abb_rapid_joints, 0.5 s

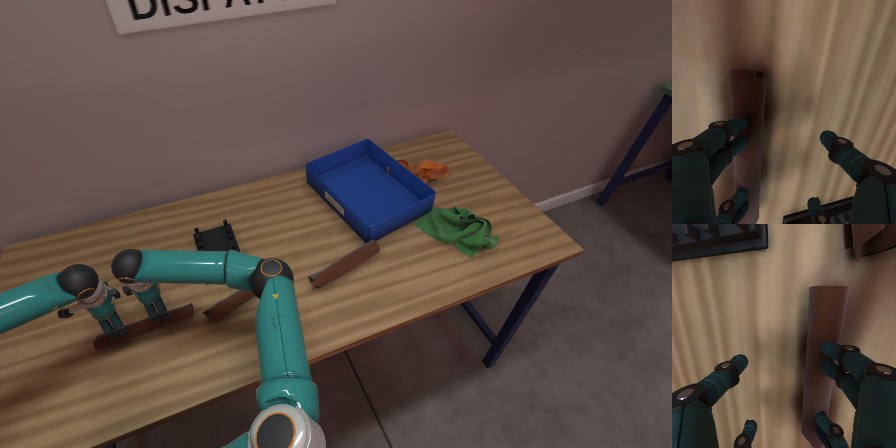R joints 107 41 -68 87 74 -87 -115, 596 -35 60, 30 2 -95, -95 -6 -30, 80, tips 0 -49 145, 12 48 146, -12 48 147. L joints 124 47 -95 91 -90 71 75, 592 67 59, 29 2 -96, 95 7 30, 80, tips 0 49 145, 12 -48 147, -12 -48 146. Torso joints 411. Base. Camera -136 -221 977, 63 -28 -72, -39 -92 1
T_ROB_R: MoveAbsJ [107.1,40.9,-68.2,87.1,73.9,-87.4,-114.8], vmax, fine, tool0;
T_ROB_R: g_MoveTo 80.0;
T_ROB_R: Set_thumb [0.0,-48.8,145.4];
T_ROB_R: Set_index [11.5,48.1,146.2];
T_ROB_R: Set_middle [-11.5,48.5,146.6];
T_ROB_L: MoveAbsJ [123.9,47.4,-94.8,90.6,-90.4,71.3,74.7], vmax, fine, tool0;
T_ROB_L: g_MoveTo 79.6;
T_ROB_L: Set_thumb [0.0,48.7,145.3];
T_ROB_L: Set_index [11.5,-48.0,146.7];
T_ROB_L: Set_middle [-11.5,-47.9,146.3];
Set_torso [410.9];
Set_base [0.0,0.0,0.0];

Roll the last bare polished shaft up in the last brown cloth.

T_ROB_R: MoveAbsJ [107.4,39.6,-68.5,83.2,72.8,-86.2,-117.3], vmax, fine, tool0;
T_ROB_R: Set_thumb [0.0,-49.0,145.4];
T_ROB_R: Set_index [11.5,47.5,146.5];
T_ROB_R: Set_middle [-11.5,47.5,146.8];
T_ROB_L: MoveAbsJ [123.4,46.5,-94.7,87.1,-91.0,70.7,72.5], vmax, fine, tool0;
T_ROB_L: g_MoveTo 80.3;
T_ROB_L: Set_thumb [0.0,48.9,145.3];
T_ROB_L: Set_index [11.5,-48.5,146.6];
T_ROB_L: Set_middle [-11.5,-48.0,146.6];
Set_base [0.0,-0.1,0.0];
